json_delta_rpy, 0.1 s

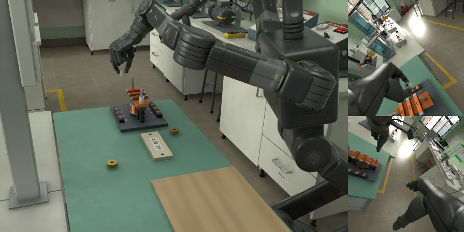R 414 -287 219, 0 0 -100, 100 0 0, 96, tips 15 -12 123, 21 106 124, 4 106 125, -13 107 122, -28 104 102. L 607 -72 163, 0 0 -100, -94 -33 0, 5, tips 15 -32 124, 16 -58 125, 7 -45 63, -10 -42 56, -22 -42 51. Base. Camera 436 1139 556, -1 -91 -42, -100 0 2

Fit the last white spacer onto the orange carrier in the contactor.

{"left": {"position": {"x": -8.0, "y": -5.3, "z": -1.9}, "grip": 0.00}}
